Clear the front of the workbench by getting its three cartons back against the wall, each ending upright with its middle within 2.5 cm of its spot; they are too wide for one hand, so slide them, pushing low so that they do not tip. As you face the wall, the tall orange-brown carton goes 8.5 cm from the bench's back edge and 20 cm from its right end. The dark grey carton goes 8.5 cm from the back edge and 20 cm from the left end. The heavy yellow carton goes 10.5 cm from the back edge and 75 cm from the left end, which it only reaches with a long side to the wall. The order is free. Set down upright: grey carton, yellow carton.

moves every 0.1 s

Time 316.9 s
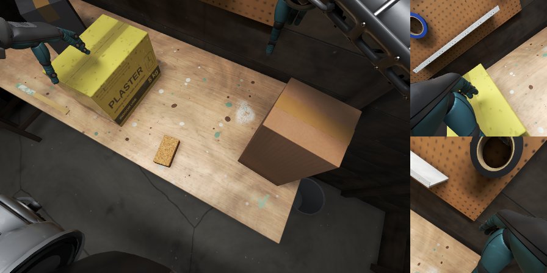C569 R544579347500600500548500588096t515488623i521606624m504606625r487607622e580546248 L408600342500600500453500412096t515512623i521394624m504394625r487393622e363606259 E528569

hold
R494497500
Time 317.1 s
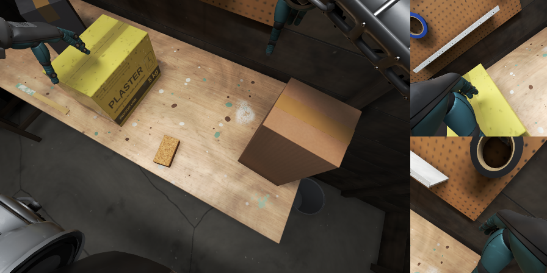C569 R544579347500600500548500588096t515488623i521606624m504606625r487607622e580546248 L408600342500600500453500412096t515512623i521394624m504394625r487393622e363606259 E528569

R485492499
R475487499
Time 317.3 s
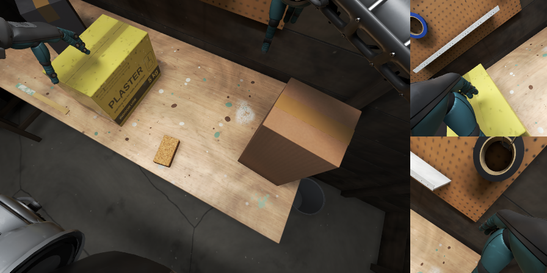C569 R540577347500600501548500588096t515488623i521606624m504606625r487607622e579546249 L408600342500600500453500412096t515512623i521394624m504394625r487393622e363606259 E528569

R467484499
R462483497
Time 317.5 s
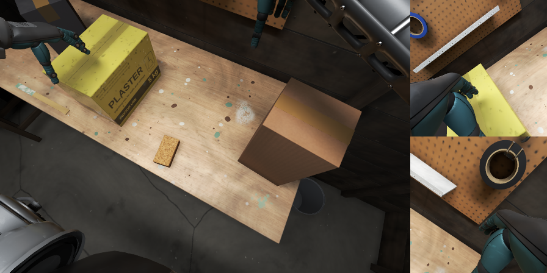C569 R532573347500600501548500588096t515488623i521606624m504606625r487607622e574543251 L408600342500600500453500412096t515512623i521394624m504394625r487393622e363606259 E528569

R462484496
R465487494e477483503
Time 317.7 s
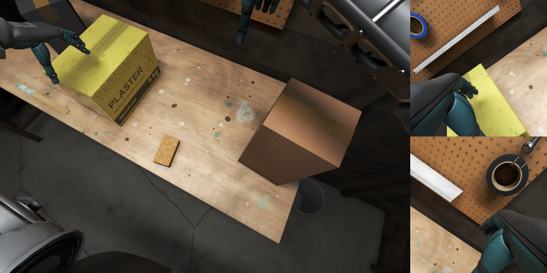C569 R524570346500600500548500588096t515488623i521606624m504606625r487607622e569541252 L408600342500600500453500412096t515512623i521394624m504394625r487393622e363606259 E528569

R469491493e481483501
R476493494
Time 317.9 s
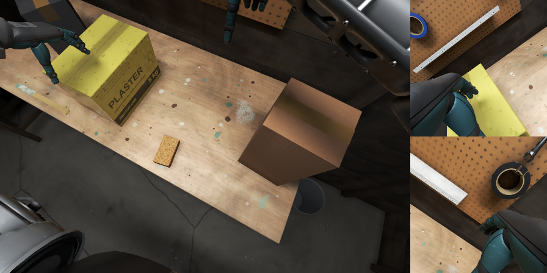C569 R517568344500600501548499588096t515488623i521606624m504606625r487607622e564537253 L408600342500600500453500412096t515512623i521394624m504394625r487393622e363606259 E528569

R483494496
R490496498
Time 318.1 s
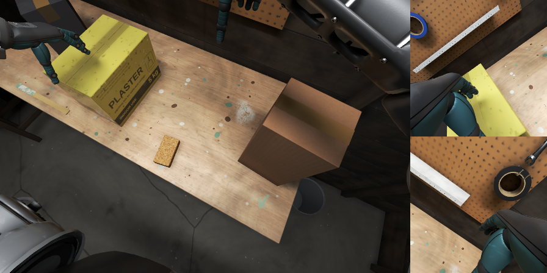C569 R514567343500600501548499588096t515488623i521606624m504606625r487607622e562536253 L408600342500600500453500412096t515512623i521394624m504394625r487393622e363606259 E528569

R496498500
hold
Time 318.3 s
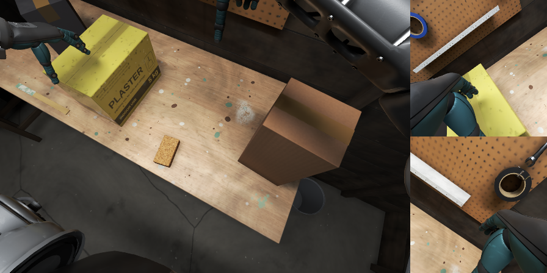C569 R514566343500600501548499588096t515488623i521606624m504606625r487607622e561536253 L408600342500600500453500412096t515512623i521394624m504394625r487393622e363606259 E528569

hold
R500500500
B500503500
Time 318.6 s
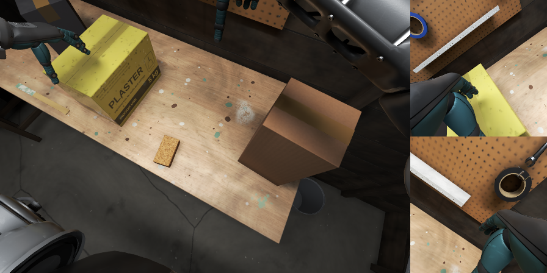C569 R514566343500600501548499588096t515488623i521606624m504606625r487607622e561536253 L408600342500600500453500412096t515512623i521394624m504394625r487393622e363606259 E528569

B500510500
B500519500
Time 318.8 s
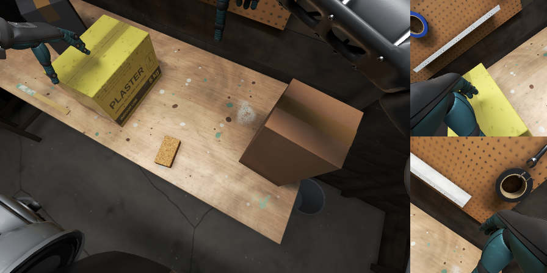C569 R514566343500600500548499588096t515488623i521606624m504606625r487607622e562536253 L408600342500600500453500412096t515512623i521394624m504394625r487393622e363606259 E528569

B500529500
B500538500
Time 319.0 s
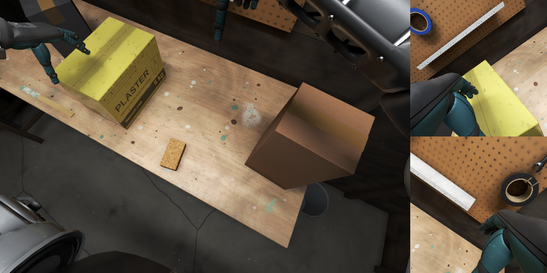C569 R514566343500600501548500588096t515488623i521606624m504606625r487607622e563536252 L408600342500600500453500412096t515512623i521394624m504394625r487393622e364606258 E528569

B500547500
B500554500
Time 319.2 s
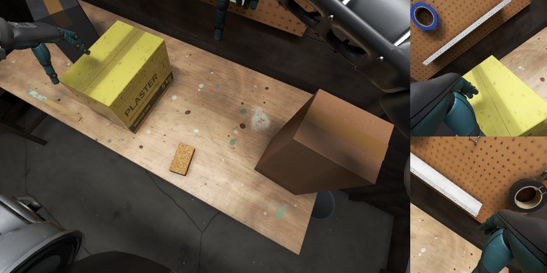C569 R514566343500600501548500588096t515488623i521606624m504606625r487607622e564536252 L408600342500600500453500412096t515512623i521394624m504394625r487393622e365606258 E528569

B500559500
B500563500
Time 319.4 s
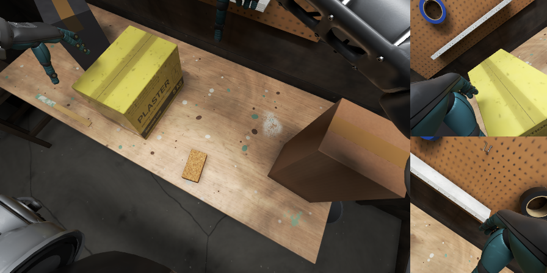C569 R514566343500600501548500588096t515488623i521606624m504606625r487607622e564536252 L408600342500600500453500412096t515512623i521394624m504394625r487393622e366606257 E528569

B500566500
B500568500
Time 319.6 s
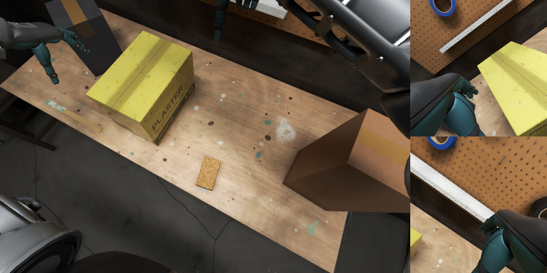C569 R514566343500600501548500588096t515488623i521606624m504606625r487607622e564536251 L408600342500600500453500412096t515512623i521394624m504394625r487393622e366606257 E528569

B500568500
B500567500
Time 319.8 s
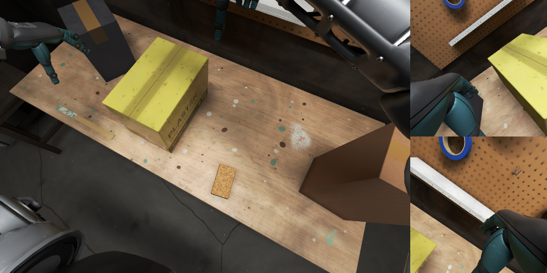C569 R514566343500600501548500588096t515488623i521606624m504606625r487607622e564536251 L408600342500600500453500412096t515512623i521394624m504394625r487393622e366606257 E528569

B500565500
B500561500
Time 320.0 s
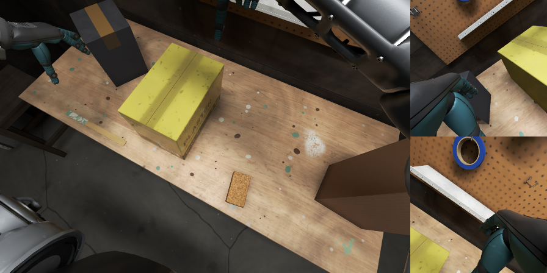C569 R514566343500600501548500588096t515488623i521606624m504606625r487607622e564536252 L408600342500600500453500412096t515512623i521394624m504394625r487393622e366606257 E528569

B500556500
B500549500
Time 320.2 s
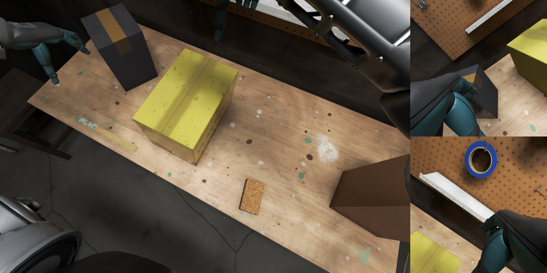C569 R514566343500600501548500588096t515488623i521606624m504606625r487607622e563536252 L408600342500600500453500412096t515512623i521394624m504394625r487393622e365606258 E528569

B500541500
B500533500
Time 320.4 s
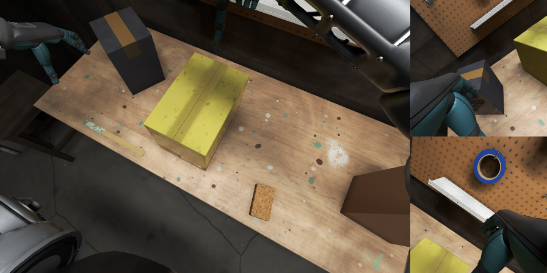C569 R514566343500600501548500588096t515488623i521606624m504606625r487607622e563536252 L408600342500600500453500412096t515512623i521394624m504394625r487393622e364606258 E528569

B500524500
B500515500
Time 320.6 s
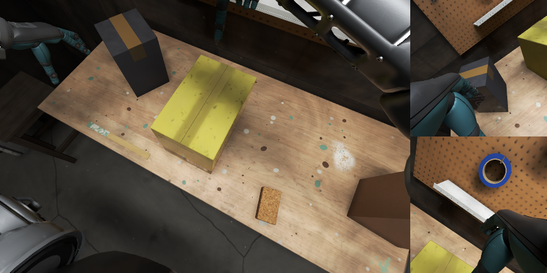C569 R514566343500600501548500588096t515488623i521606624m504606625r487607622e562536253 L408600342500600500453500412096t515512623i521394624m504394625r487393622e364606259 E528569

hold
hold
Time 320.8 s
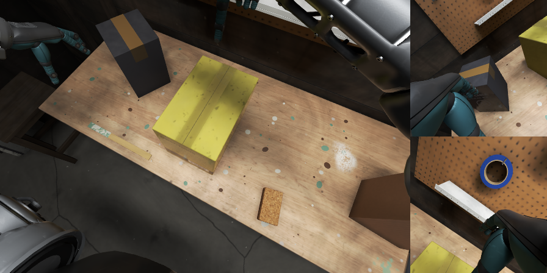C569 R514566343500600501548499588096t515488623i521606624m504606625r487607622e561536253 L408600342500600500453500412096t515512623i521394624m504394625r487393622e363606259 E528569

R502502499t500501500i500499500m500499500r500499500 L502502499 B500500500
R507510496500502503500t500512501i500488501m500488500r500488500 L506507497497499499500
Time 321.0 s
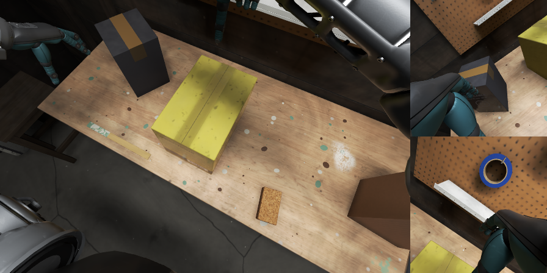C569 R514567343500600501548500588096t515489623i521604625m504606625r487606622e561536253 L409601342500600499453499412096t515512623i521394624m504394625r487393622e363606259 E528569

R513520491500504507500t500511501i500487501 L511513495494498498500
R522530486499505510500t500514501i500487501m500488500r500489500 L519521492492498496500
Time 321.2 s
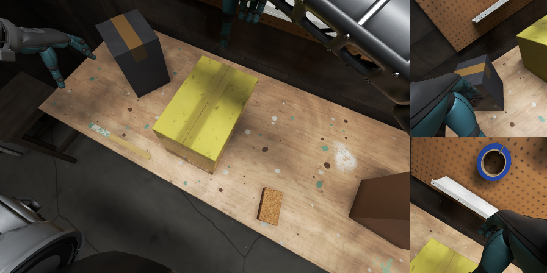C569 R518572341493600501551503586081t515499624i521593625m504596625r488596622e567538252 L412604340502600494455496411096t515512623i521394624m504394625r487393622e363606259 E528569

R528536483499506511500t500513500i500488500m500488500r500488500 L523527490491497495500
R529538482499506512500t500513500i500489500m500488500r500488500 L524528491490497495500
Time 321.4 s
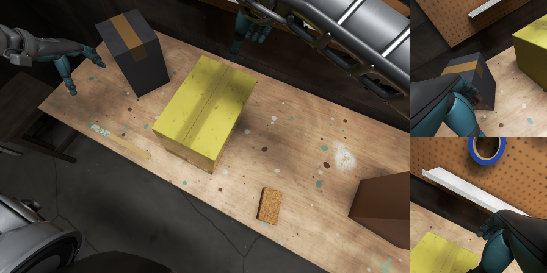C569 R523581337485599501555508583066t515507625i521586626m504588625r488589622e576543250 L417610338506599487456491411096t515512623i521394624m504394625r487393622e363608258 E528569

R529538482499506512500t500512500i500490500m500488500r500488500 L524528492490497496500
R529539483499507512500t500511500i500489500m500488500r500488500 L524528493489497496500
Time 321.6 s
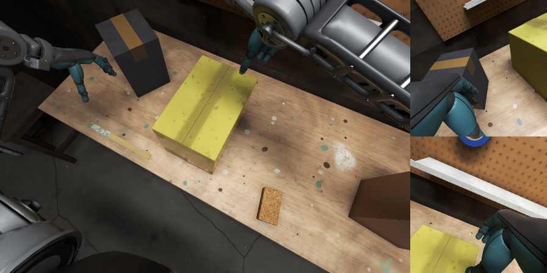C569 R529589333476597501557513581052t515514624i521580626m504581625r488581622e586548245 L423616336510597479458485411096t515512623i521394624m504394625r487393622e364608258 E528569

R528540483499507512500t500510500i500488500m500488500r500488500 L525527493489496495500
R526541483499507512500t500509500i500488500m500488500r500488500 L526526494490496495500
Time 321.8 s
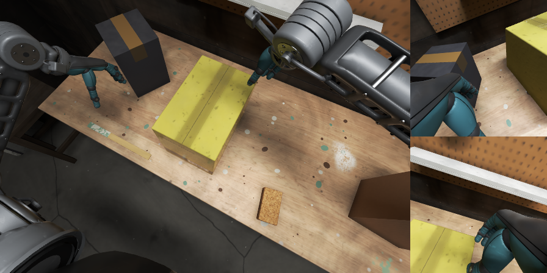C569 R535598329467594502560519578038t515520624i521572626m504573625r488573622e594554241 L428622334514595471460479411096t515512623i521394624m504394625r487393622e364608259 E528569

R525542483499507513500t500509500i500494500m500495500r500495500 L527527495490497495500
R523543485499508513500t500503500i500496500m500495500r500495500 L527527496490497495500
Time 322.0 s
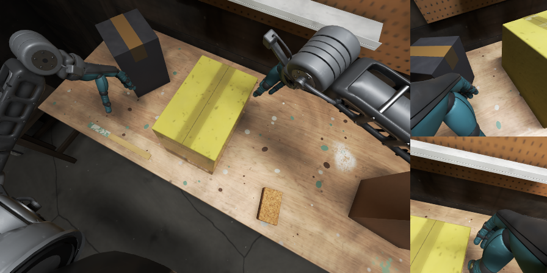C569 R540607326458591504562525574029t515525625i521568626m504569625r488569622e600561235 L434628332518592464461473412096t515512623i521394624m504394625r487393622e365609260 E528569

R520545487500509513500t500504500 L527526497490497495500
R516547488500509513500t501510498i500492498m500495499 L527527497490497496500
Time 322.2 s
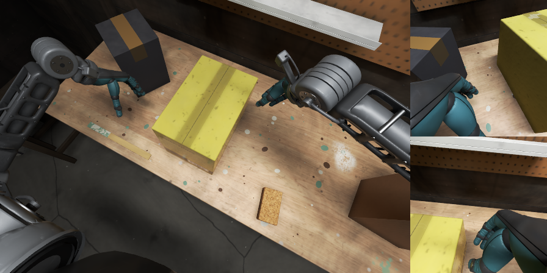C569 R544617323450586507564532570026t515526625i521566626m504567625r488567622e605567229 L441633331522588458462468413096t515512623i521394624m504394625r487393622e366609262 E528569

R513548489499509512500t500501500i500499500m500499500 L527527498490497496500
R510549491499508511500t500499500i500501500 L526527499490497495500
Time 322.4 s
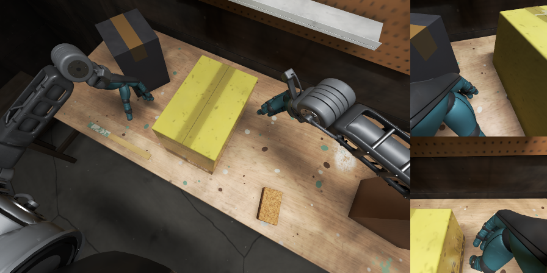C569 R546627321443582510566538565020t515530624i521564625m504565625r488567622e608574225 L447639330525584451462462415096t515512623i521394624m504394625r487393622e367609265 E528569

R507550493500508511500 L526528500490497495500
R504550494500509511500 L526529499490497495500
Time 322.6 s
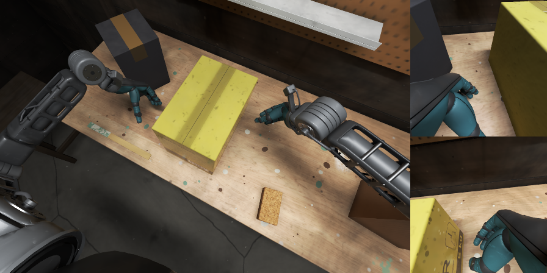C569 R547638320437576514566543561024t515527624i521566625m504566625r488567622e609580221 L453645330529579446463457418096t515512623i521394624m504394625r487393622e369611268 E528569

R502549495500509509500 L526528498490497495500
R498544497500508508500 L524523497491497496500
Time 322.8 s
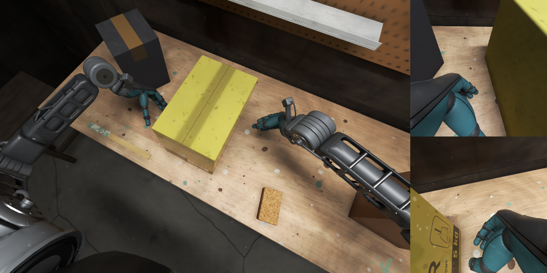C569 R547648319433572518567548557024t515527624i521566625m504566625r488567622e609586219 L459651329533573440463452421096t515512623i521394624m504394625r487393622e373614270 E528569

R495536500500507507500 L521517496493497497500
R491524503500506505500 L517511496495498497500
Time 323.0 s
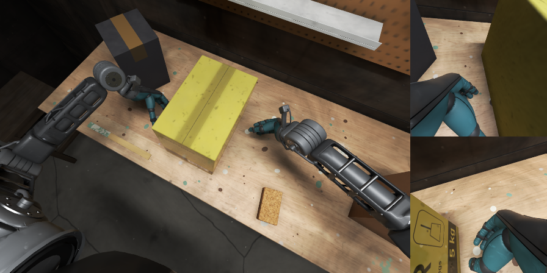C569 R546655319430569521567551553024t515527624i521566625m504566625r488567622e608591218 L463654328536569437463449422096t515512623i521394624m504394625r487393622e376617271 E528569

R489513505500505504500 L512506496496499498500
R493505504500503502500 L507502497
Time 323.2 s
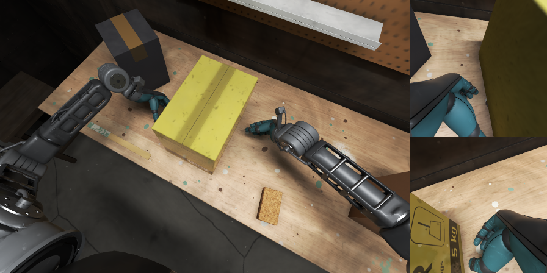C569 R543657320429567523567553551024t515527624i521566625m504566625r488567622e606593219 L465655327537567436463447424096t515512623i521394624m504394625r487393622e378619271 E528569

L502500499
R500500500
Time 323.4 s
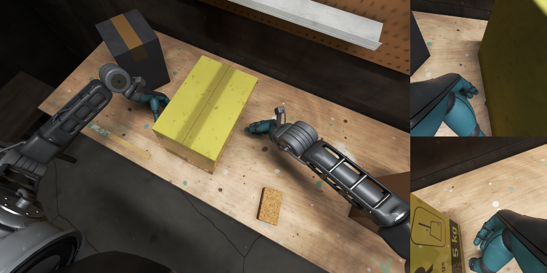C569 R543657320430567524568553551024t515527624i521566625m504566625r488567622e606593219 L466655327537567436463447424096t515512623i521394624m504394625r487393622e378619271 E528569

hold
R498500500 L501499500
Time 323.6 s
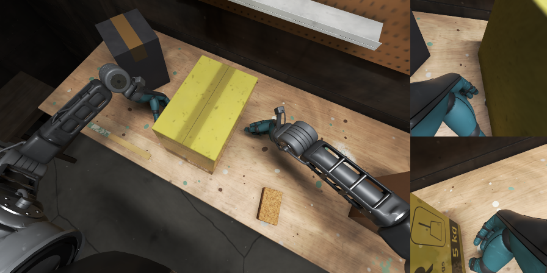C569 R543657320430567524568553551024t515527624i521566625m504566625r488567622e606593219 L466655327537567436463447423096t515512623i521394624m504394625r487393622e378619271 E528569

R493499503 L507499496
R486498507 L512498492500499500500
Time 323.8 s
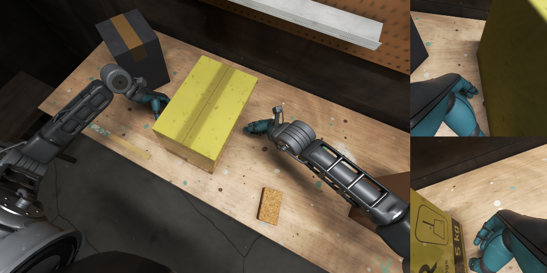C569 R541657321429567524568553551024t515527624i521566625m504566625r488567622e605594220 L468655326537567436463447423096t515512623i521394624m504394625r487393622e378619271 E528569

R481497514500498500500 L509498491500496500500
R479498519500496500500 L501498491500493500500
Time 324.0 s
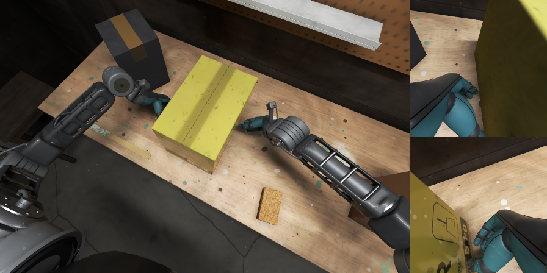C569 R537657325429567522567553552023t514528624i521566625m504566625r488567622e603594224 L469654324540567438466447422096t515512623i521394624m504394625r487393622e378620271 E528569

R477499523500493500500 L490499492500490500500
R473499526501491500500 L482500493500488500500
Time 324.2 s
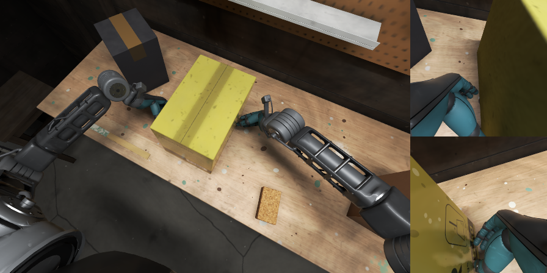C569 R535657329429568517564553556022t504529622i520565625m504566625r488567622e599594229 L467654322545567441472447420096t515512623i521394624m504394625r487393622e375619267 E528569

R466500529501490501500t511497502 L477500494500486500500
R458498532501490502500t516498502i501502501 L475499494500486500500
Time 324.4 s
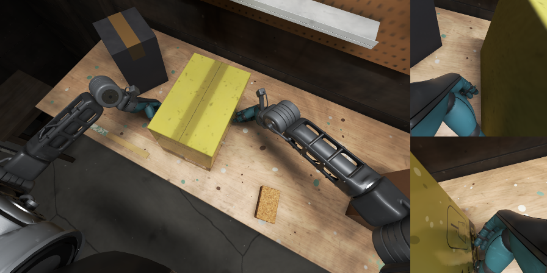C569 R531657334428568512560553560022t503529622i519566625m504566625r488567622e594594234 L463654320551567446481447417096t515512623i521394624m504394625r487393622e372618261 E528569

R453497532502490502500t518498503 L475498494500486500500
R453498528502490502500t521496503 L477498492500486500500
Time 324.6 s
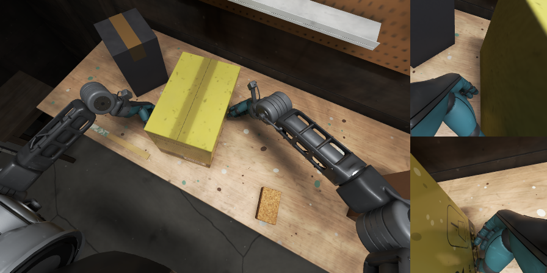C569 R525657339427568507556553564019t504533622i520568626m504566625r488567622e588594239 L459654319557567452490447416096t514512623i521394624m504394625r487393622e370618254 E528569

R458498524501490502500t523494503i502499500 L483500489500486500500
R463498521501491502500t525491503 L490501488500486501500
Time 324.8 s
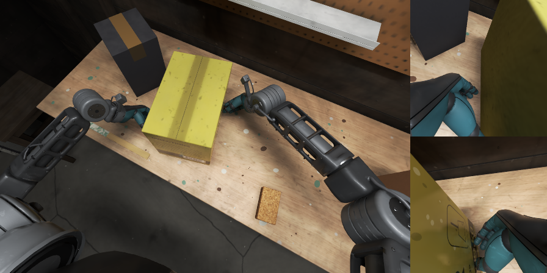C569 R520657343427569501551553568019t504533622i521568626m504566625r488567622e582594244 L456654316562567458499447415096t512512623i521394624m504394625r487393622e368618246 E528569

R468498518502493503500t527490503 L501500489500486501500t503500500
R478498513502495503500t529489503i501498500 L513500490500486501500
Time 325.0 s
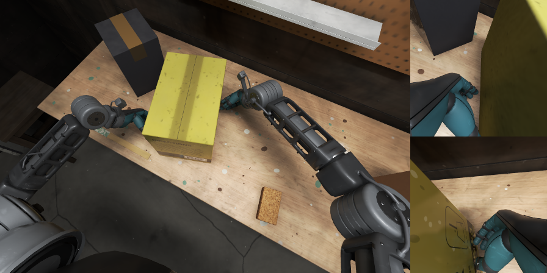C569 R518657346427568498547553571018t505533622i522567626m504566625r488567622e578594247 L457654315565567465508447415096t504514621i521394624m504394625r487393622e369619241 E528569

R499495503500499502500t530488502 L527501491500486500500t510499501
R519491495499503502500t530489502i499500500 L538502491500486500500t516498503
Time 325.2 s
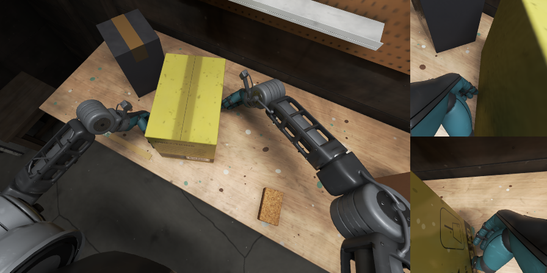C569 R521656346426568497546554571019t516532624i522566626m504566625r488567622e578594246 L461653314568567469515447416096t489514617i521394624m504394625r487393622e372621240 E528569

R536489490499506502500t525488501 L546502492500487500500t525496506
R548490487499506501500t514488500 L551503494500486500500t533495509
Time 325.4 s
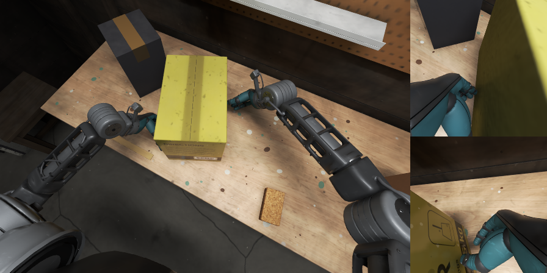C569 R528654343425566500548555568028t534523624i521566626m504566625r488567622e584593243 L468654313569567473520447418096t486516615i519393624m504394625r487393622e376625241 E528569

R556490485498506500500t500496501 L553502498501485500500t539492510
R556489486498507500500t487503501 L552502503501485500500t541490510
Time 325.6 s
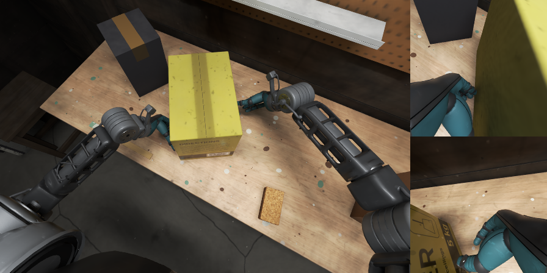C569 R539652340425566502551556565031t533520625i521567626m504566625r488567622e591592239 L477654312571567480527447420096t492517616i518393624m504394625r487393622e381630244 E528569

R554489486498507500500t484506501 L550501507501486499500t541488509
R552488486498507500500t487506500 L547500510500486500500t539485509i504501501
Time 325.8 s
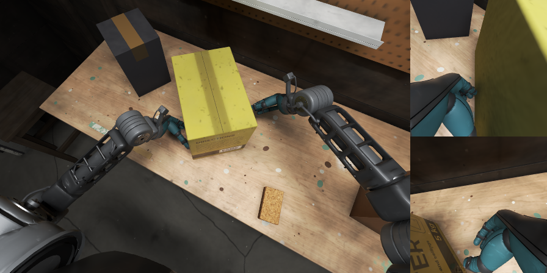C569 R550650337425566505555557561027t521525625i521567626m504566625r488567622e597591234 L485654313573567486533447422096t499517618i518394624m504394625r487393622e388634246 E528569

R551487484498507500500t491504499 L547499512500486500500t538484507
R550486482498508500500 L549499514501486500500t539483506i505501500
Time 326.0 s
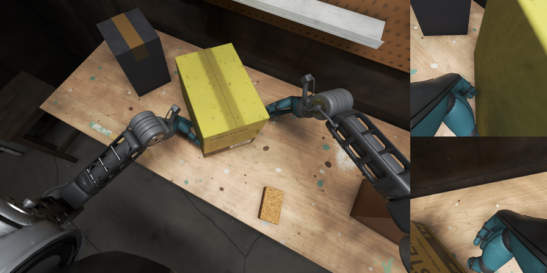C569 R560647333426566509558558557024t516527625i521567626m504566625r488567622e602589228 L493654315574567491539447425096t504516620i519394624m504394625r487393622e396639249 E528569

R548485478498509500500 L549498516501486500500t538482505
R543482474498510500500 L547498518500486500500t536482503
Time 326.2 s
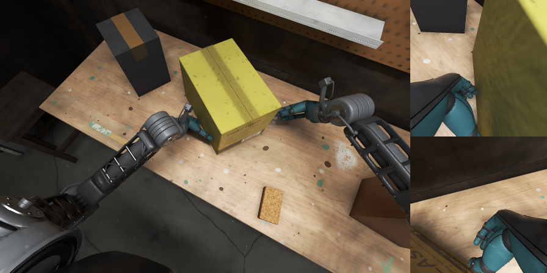C569 R569644327426566513562559552024t515528625i521567626m504566625r488567622e608587221 L501654317575567497545447428096t510514622i520395624m504394625r487393622e405642251 E528569

R532479468498512500500 L545498520500486500500i504501501
R521477462498513500500 L545498522501486501500t531483502e550506518
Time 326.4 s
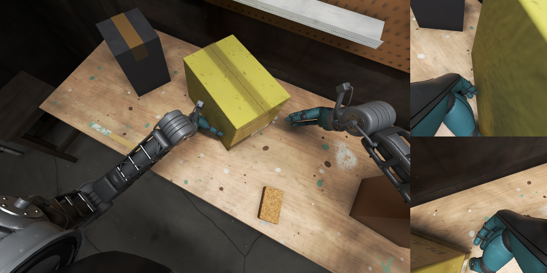C569 R575640319428566519567560545024t515528624i521567626m504566625r488567622e613584213 L509654320575566503550446432096t514512623i521394624m504394625r487393622e414644253 E528569

R508477457499514499500 L544498524501486501500e546501523
R498476456500513499500 L543498525500486500500e539496531
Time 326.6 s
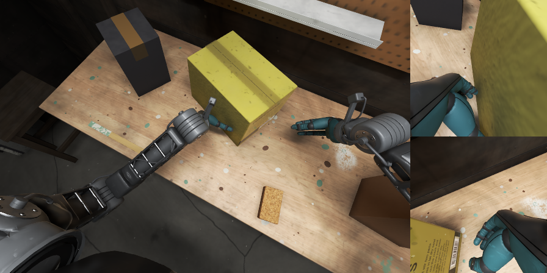C569 R575635309431567527572559537024t515528624i521567626m504566625r488567622e617581203 L516654323574567509556446436096t515512623i521394624m504394625r487393622e422645257 E528569

R492476457500512500500 L542497527500486500500i504501500e535491538
R491477458500512499500 L542496530501487501500t526485501e534487541
